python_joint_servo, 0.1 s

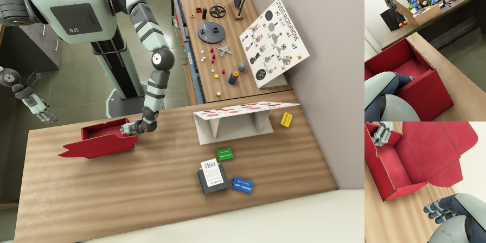R joints 143 72 10 138 24 26 -73, 373 -252 966, 0 1 -100, 91 41 0, 78, tips 13 -6 105, 17 84 106, 3 84 106, -11 85 102. L joints 78 23 54 62 20 -47 -109, 453 81 825, -37 -11 -92, -8 99 -9, 50, tips 13 -8 104, 18 -71 105, 3 -71 105, -11 -71 102. Torso joints 825. Base. Camera 830 279 1754, -36 8 -93, 19 98 2
right.servo_j([2.491, 1.264, 0.167, 2.415, 0.412, 0.446, -1.282])
right.gripper.move(0.078)
right.move_thumb(0.013, -0.006, 0.105)
right.move_index(0.017, 0.084, 0.106)
right.move_middle(0.003, 0.084, 0.106)
right.move_ring(-0.011, 0.085, 0.102)
left.servo_j([1.357, 0.394, 0.940, 1.087, 0.344, -0.824, -1.897])
left.gripper.move(0.050)
left.move_thumb(0.013, -0.008, 0.104)
left.move_index(0.018, -0.071, 0.105)
left.move_middle(0.003, -0.071, 0.105)
left.move_ring(-0.011, -0.071, 0.102)
torso.move(0.825)
base.move(0.000, 0.000, 0.000)

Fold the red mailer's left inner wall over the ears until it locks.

right.servo_j([2.498, 1.269, 0.163, 2.419, 0.416, 0.448, -1.283])
right.move_index(0.018, 0.084, 0.106)
right.move_middle(0.003, 0.084, 0.105)
left.servo_j([1.368, 0.389, 0.932, 1.093, 0.361, -0.838, -1.882])
left.move_thumb(0.013, -0.009, 0.104)
